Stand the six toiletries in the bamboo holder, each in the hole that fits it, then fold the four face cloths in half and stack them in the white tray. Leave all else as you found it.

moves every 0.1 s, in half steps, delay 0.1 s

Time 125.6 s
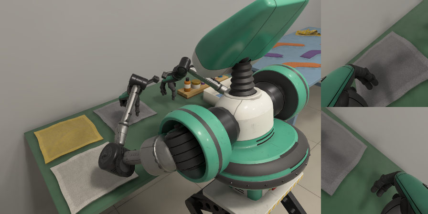C532 R499649519501600499439501579060t515509624i524584625m506584626r490540566l479539559e588641487 L455649485500600500561500421059t515490624i524416626m506416625r490460566l479461560e455636389

R425504519 L425502521502498501500
R425502519 L425502519
R425504521501498503500 L427504519500498500500
R425504521 L426504521
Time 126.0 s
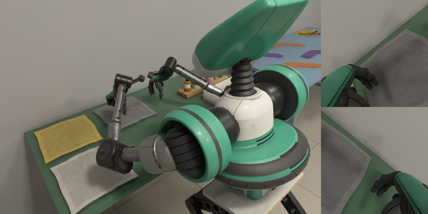C532 R483650523501600499439501579060t515509624i524584625m506584626r490540566l479539559e573636486 L439650490501600500562500421059t515490624i524416626m506416625r490460566l479461560e453632391

R427506519 L428506522
R433510519502498501500 L435510522
R443514520 L445514521501498503500
R461520519 L462520520
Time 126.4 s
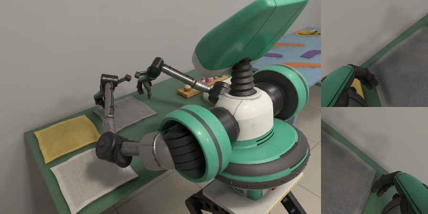C532 R467651527501600500438501578060t515509624i524584625m506584625r490540566l479539559e560629483 L423651494501600500562499422059t515490624i524416626m506416625r490460566l479461560e453628395

R476524518 L478522518
R487524515 L489522515
R492516512 L492516512
R494508505499500502500
